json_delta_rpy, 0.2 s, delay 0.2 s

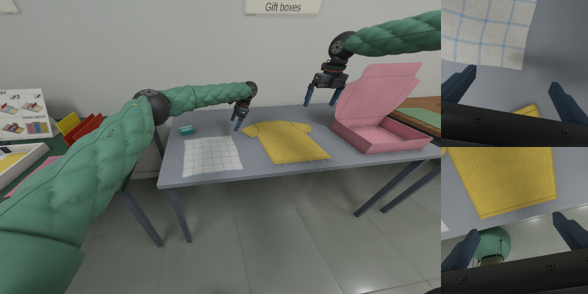R 742 -498 288, 0 0 -100, 0 -100 0, 110. L 920 -156 100, 1 32 -95, 100 3 2, 110. Base. Camera 150 -13 547, 78 -6 -63, -8 -100 0

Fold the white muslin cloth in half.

{"left": {"position": {"x": -0.3, "y": 0.1, "z": 0.4}, "rotation": {"roll": 0.3, "pitch": 0.3, "yaw": 0.6}}}
